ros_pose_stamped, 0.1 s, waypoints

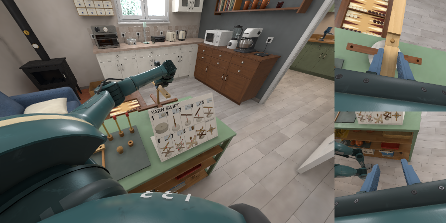R 499 -406 347, 12 73 -68, 99 -16 0, 48. L 638 470 271, 32 56 -76, 86 -50 -1, 29. Base. Head 34 40. Camera 99 47 622, 64 43 -64, 56 -83 0
right_pose: {position: {x: 0.4994, y: -0.4056, z: 0.3466}, orientation: {x: -0.699, y: -0.591, z: -0.306, w: 0.261}}
right_gripper: {position: 0.0475}
left_pose: {position: {x: 0.6385, y: 0.4701, z: 0.2713}, orientation: {x: -0.814, y: -0.467, z: -0.296, w: 0.175}}
left_gripper: {position: 0.0293}
base: {forward: 0.0000, left: 0.0000, turn_left: 0.000}
head: {pan: 0.590, tilt: 0.699}

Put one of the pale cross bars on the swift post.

right_pose: {position: {x: 0.4999, y: -0.4053, z: 0.3460}, orientation: {x: -0.699, y: -0.591, z: -0.306, w: 0.261}}
left_pose: {position: {x: 0.6393, y: 0.4707, z: 0.2454}, orientation: {x: -0.815, y: -0.466, z: -0.297, w: 0.175}}
left_gripper: {position: 0.0004}
base: {forward: 0.0001, left: -0.0001, turn_left: 0.000}
head: {pan: 0.574, tilt: 0.699}
